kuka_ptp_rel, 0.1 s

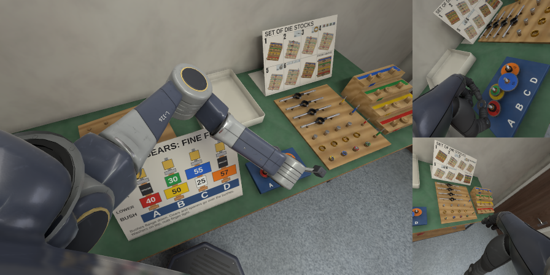R joints 78 80 -45 102 77 -100 13, 432 -402 451, 0 0 -100, 100 0 0, 96, tips 15 -12 123, 21 106 124, 4 106 125, -13 107 122, -28 104 102. L joints -6 75 -117 76 43 -75 119, 479 -47 85, 0 0 -100, -96 -29 0, 8, tips 18 -30 107, 18 -62 108, 7 -45 63, -10 -43 57, -22 -42 51. Torso joints 739. Base. Head 24 56. Camera 99 26 738, 52 23 -83, 40 -92 0

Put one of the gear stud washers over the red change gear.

L: PTP_REL {A1 -0.15, A2 -0.49, A3 -0.14, A4 -0.60, A5 -0.32, A6 0.36, A7 0.03}
L: GRIP(0.0)
